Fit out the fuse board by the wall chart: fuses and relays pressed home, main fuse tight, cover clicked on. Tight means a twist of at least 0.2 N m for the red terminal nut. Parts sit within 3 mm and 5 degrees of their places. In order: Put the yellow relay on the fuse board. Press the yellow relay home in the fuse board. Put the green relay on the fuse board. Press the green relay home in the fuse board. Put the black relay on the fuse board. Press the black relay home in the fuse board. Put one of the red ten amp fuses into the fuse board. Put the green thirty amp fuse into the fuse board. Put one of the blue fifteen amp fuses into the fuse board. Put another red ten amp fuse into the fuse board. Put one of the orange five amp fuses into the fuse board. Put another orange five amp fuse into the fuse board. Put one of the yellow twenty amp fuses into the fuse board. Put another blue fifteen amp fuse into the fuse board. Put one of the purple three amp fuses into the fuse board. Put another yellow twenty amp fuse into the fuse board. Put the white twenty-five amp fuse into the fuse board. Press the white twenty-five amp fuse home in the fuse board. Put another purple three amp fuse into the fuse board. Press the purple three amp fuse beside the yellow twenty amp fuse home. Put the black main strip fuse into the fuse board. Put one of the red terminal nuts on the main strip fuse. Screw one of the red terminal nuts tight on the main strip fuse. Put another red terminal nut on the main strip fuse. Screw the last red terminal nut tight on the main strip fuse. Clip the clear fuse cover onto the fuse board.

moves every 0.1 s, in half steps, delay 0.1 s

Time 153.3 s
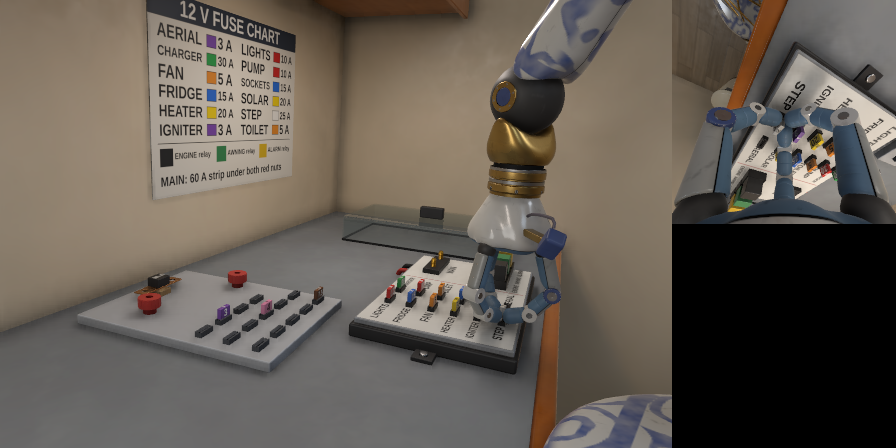C512 R552554387500600500409500541006t500488633i508505633m490506633e578429341

Rt500506497i495497496m506496495
Rt500515490i484491484m518489484
Rt500519486i480488477m523486478
Rt500517487i481489479m518487482
Ri480489481
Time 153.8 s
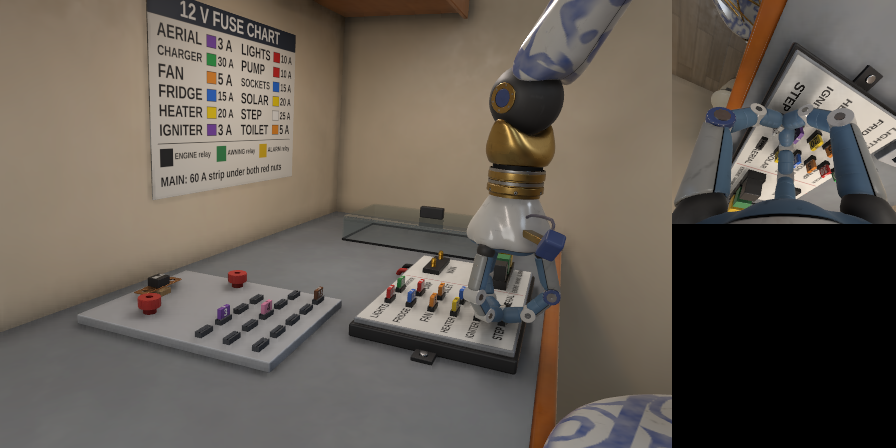C512 R552554386500600500409500541000t500490631i506502631m495506630e578429341

Rt500518486i478489478m518485481
Rt500520484i476488474m520483477
R500496502t500521481i474488470m522481473
R500494502t500521481m520481473
R499492504t500522481i473488470
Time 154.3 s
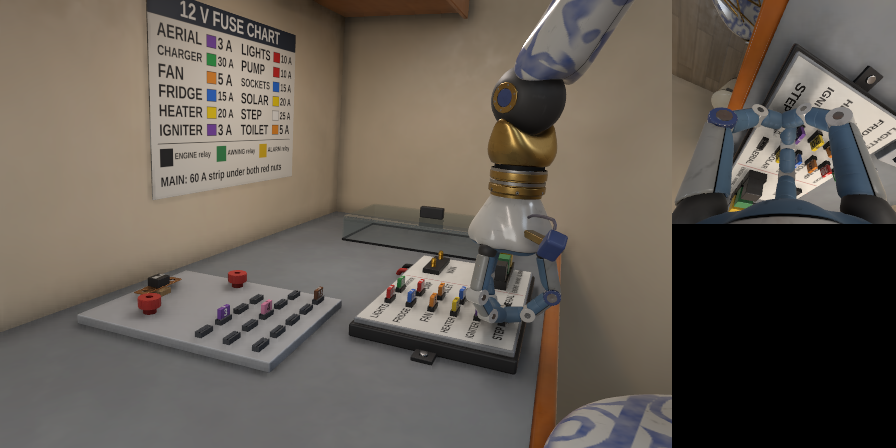C512 R552554386500600500409500542000t500492631i506500631m498506630e578429341

R499490504m520481472
R499488504
hold
R497488503t501522479i473489468m519480470
hold
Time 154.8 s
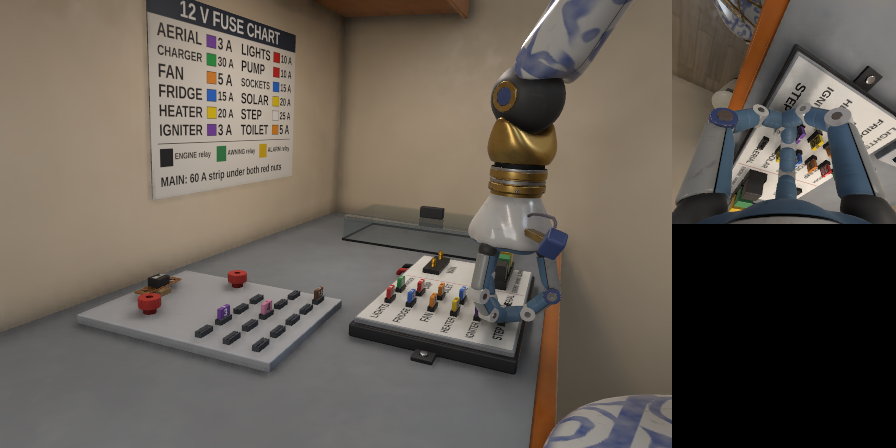C512 R552554386500600500409500542000t500492632i506500632m499507631e579429340

Ri473488467m521482468
hold
hold
hold
hold
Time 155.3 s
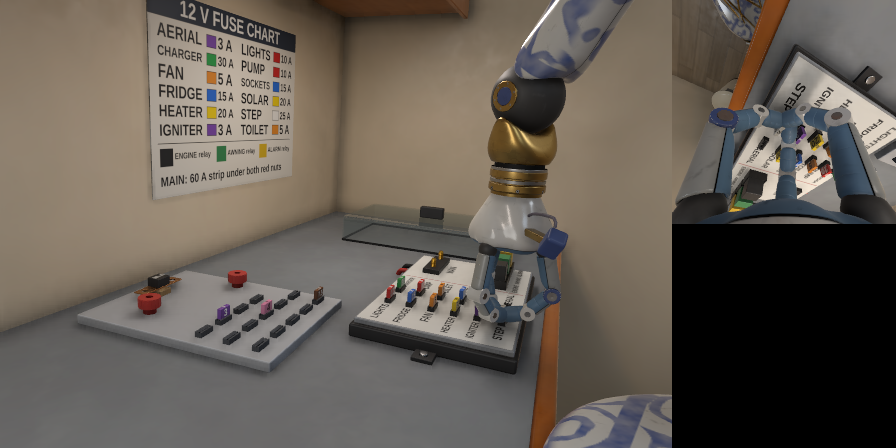C512 R552554386500600500409500542000t500492632i506500632m500507631e579429340

R499486504
hold
R499484504
hold
R499482504
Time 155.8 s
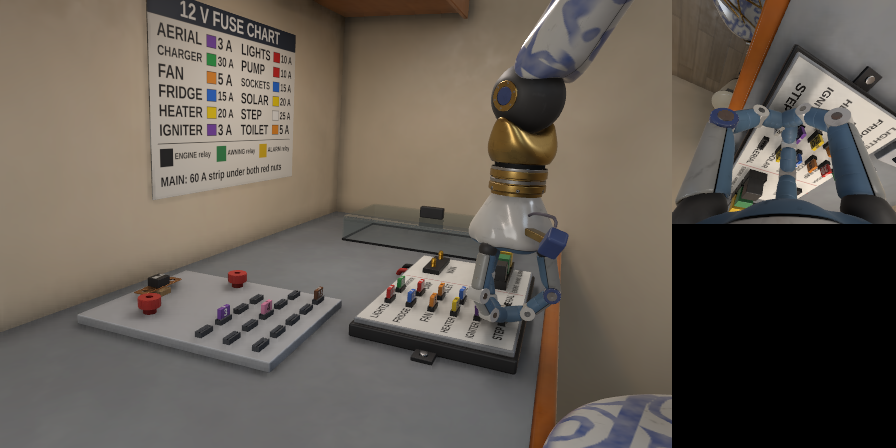C512 R552554386500600500409500542000t500493632i506500632m500507632e579429340

hold
hold
hold
R499480504
R500478502
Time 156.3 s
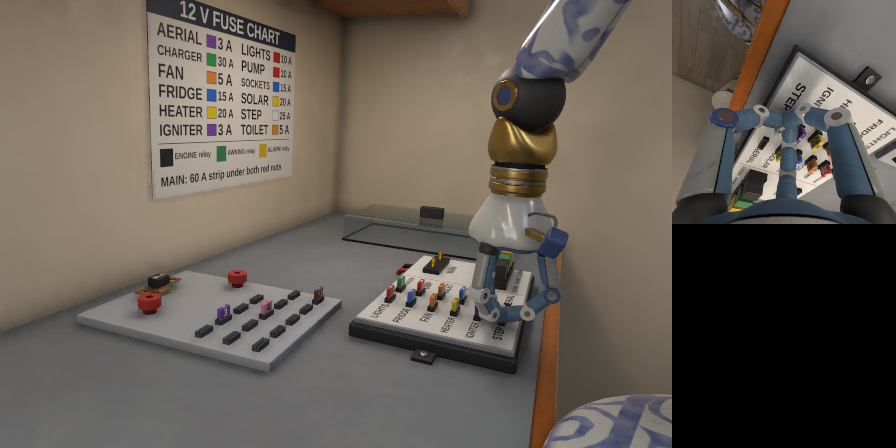C512 R552554386500600500409500542000t500493632i505500632m500507632e579429340

R500476502
Rt500524477i471486464m523480465
R499476504
hold
R499478504t500526475i470486461m523479463
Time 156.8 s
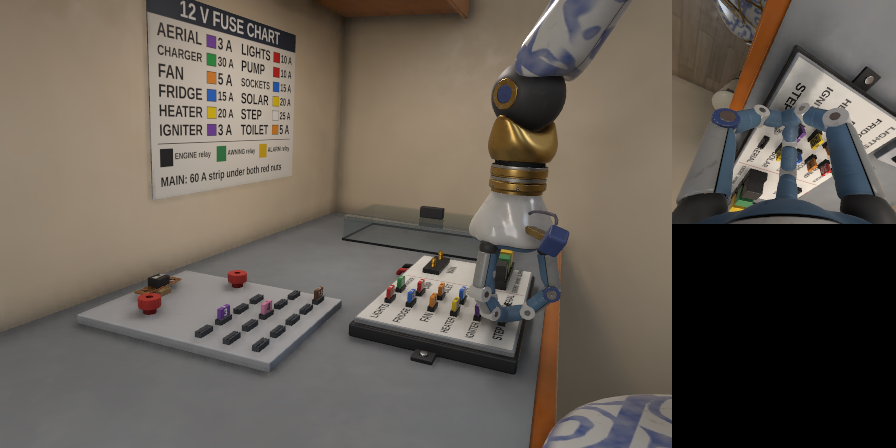C512 R552553386500600500409500541000t500493634i505499634m502508633e579429340

Ri469486460
Rt500526474m521478464
R497478505t500527473i468488459
Rm521477463
R497476505i468487458
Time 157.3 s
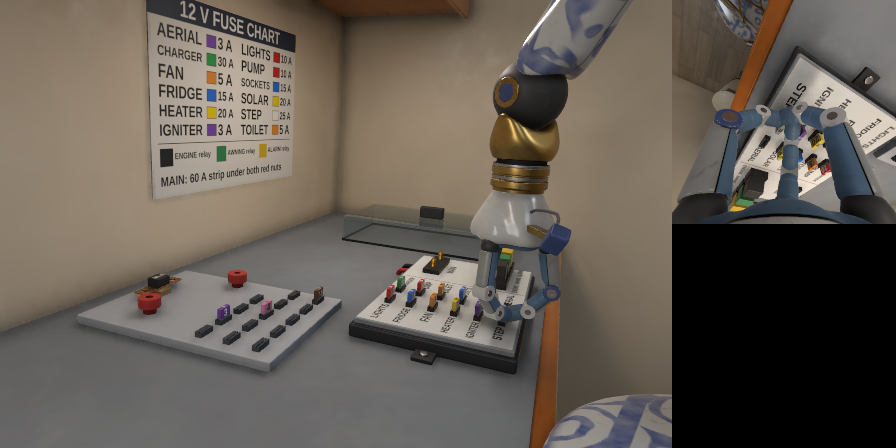C512 R552553386500600500409500541000t500494635i506497635m505508633e579429339

R497476505i467487458m521477462
R497474503
Rt500526474m519479464
Rt500499500i496508500m489497502
R502498498
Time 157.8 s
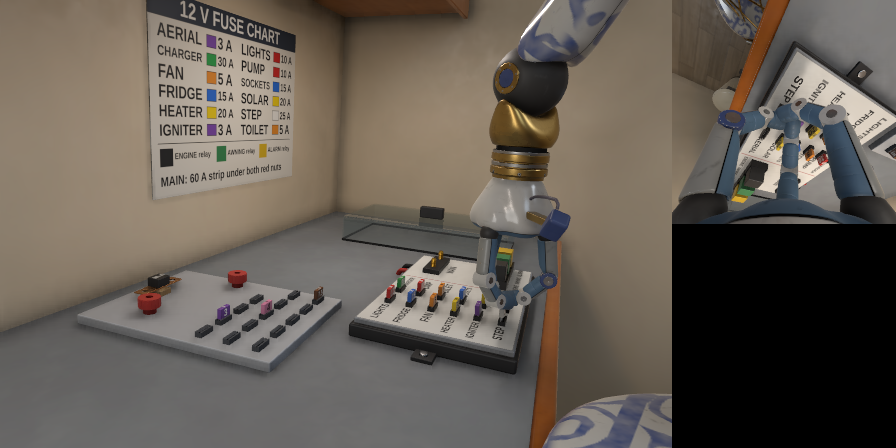C512 R552549386500600500409499541000t500497633i508494633m508506631e580428337

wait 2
R500500500t500507494i485500491m502492495
Rt500509492i482498488m506490492
Rt500510492i481497488m507489492
Rt500510492i481497487m507489491
Rt500507494i484499490m504491494
Rt500504496i488502494m500494497
Rt500502498i491504496m498496499
Rt500500498i494505497m496497500
Ri493505497m497497500
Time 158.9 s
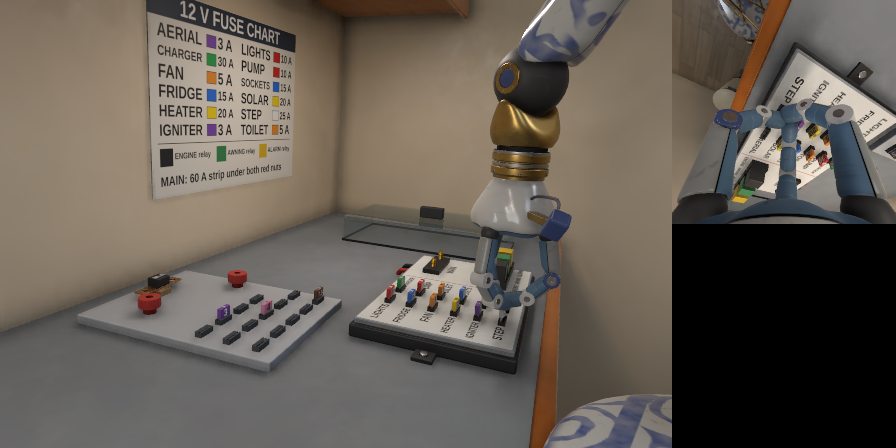C512 R552549386500600500409500541000t500495633i510499634m501507631e580428337

Rm498496500
R500498500i494501497m500499500
R500496500t500497499i498504498m496501501
R500496500t500490500i505507499m490505502
Rt500487501i508509500m487506502
R500498502t500490501i506508500m488502501
R501500506i503505500
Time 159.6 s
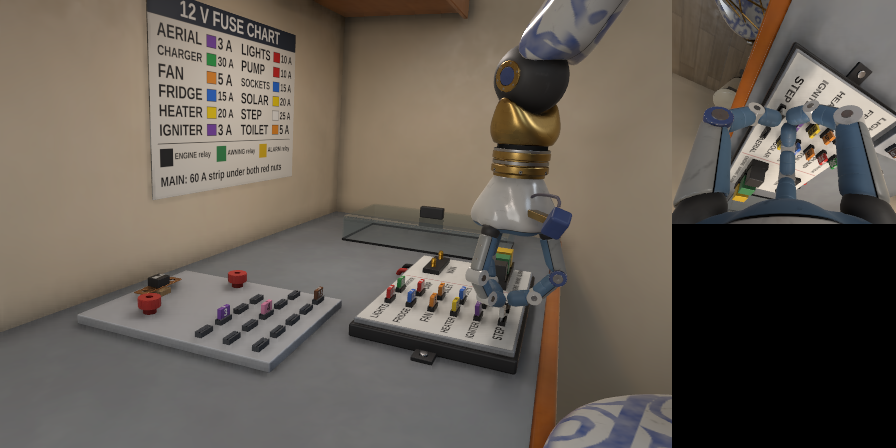C512 R552549386500600500409500541012t500485632i514506633m492510632e580428336

R502504511t500499500i500502500
R502508511t500501500m499499500
R501514504i499499500
R500516500
R500514500
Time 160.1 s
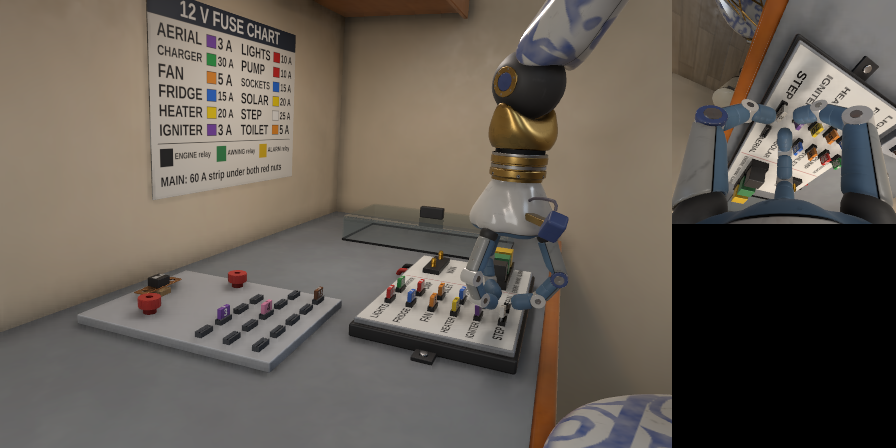C512 R552551388500600500409500541021t500482633i516510633m485510632e579429339

Rm500499500
Rt500501500i499499500
Ri500499500
Rt500505500i496497500m504497500
Rt500505500i496497500
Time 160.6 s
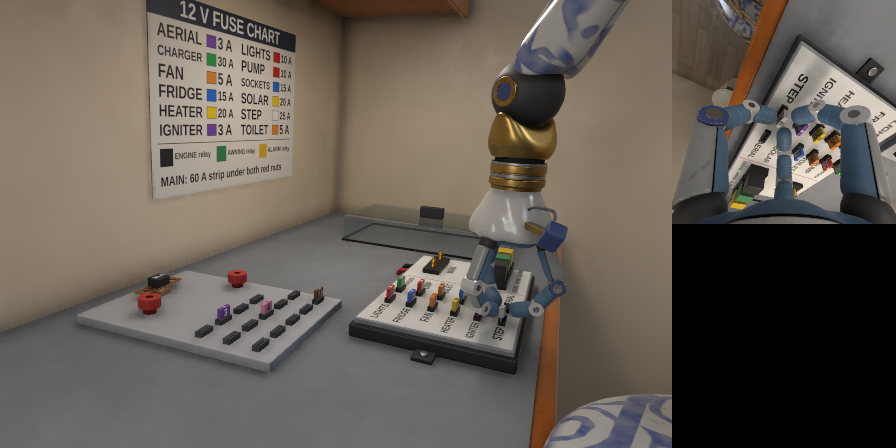C512 R552553388500600500409500541019t500483633i515509633m485509632e579429340

Rt500505500i495498500m504498500
Rt500505500i495498500m504498500
Rt500505500i499500500m504498500
Rt500499499m502499500
Rt500509493i487491489m512492490
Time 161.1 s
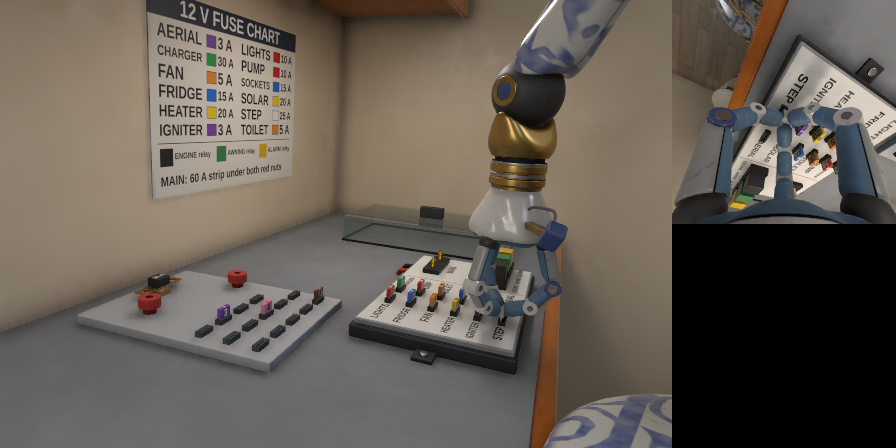C512 R553552388500600500409500541008t500489634i511507634m490507633e579429340

Rt500516486i478486479m519488480
Rt500517486i479486479m519487480
Ri483486482m515487483
Rt500519484i481485479m517485480
Rt500521482i479484476m519484477
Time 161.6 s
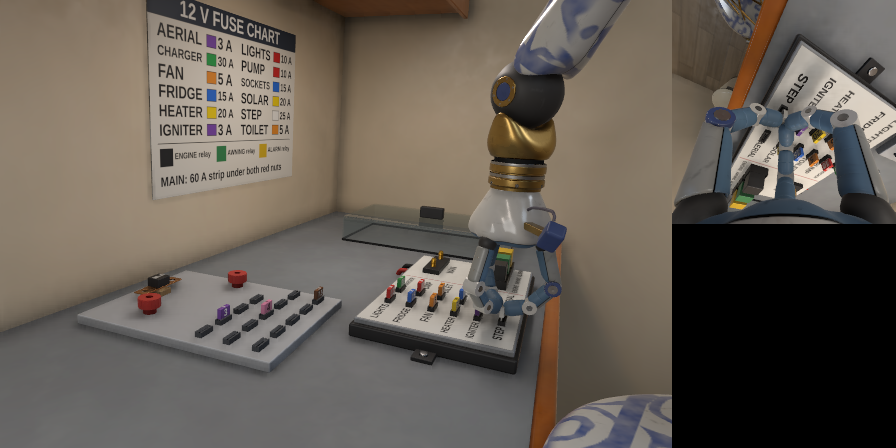C512 R552553388500600500409500541003t500489632i506506631m494506630e579429340

R502498500t500523479i478482472m521483473
R502496498i477483471m523484472
R504496499m523484471
R507496497
R509496498
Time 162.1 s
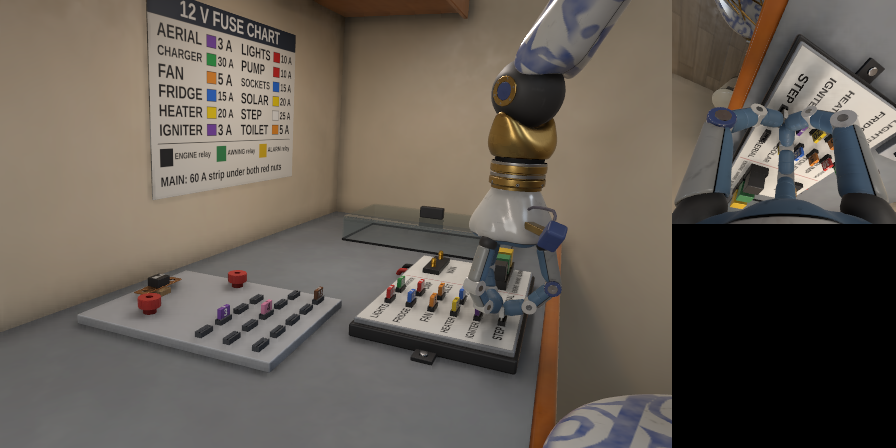C512 R553552388500600500409500541002t500490633i506507631m495507631e579429340

R509496496
R511496494t500524478i475480468m525481469
R513496495
R513498495
Ri474478465m525480467
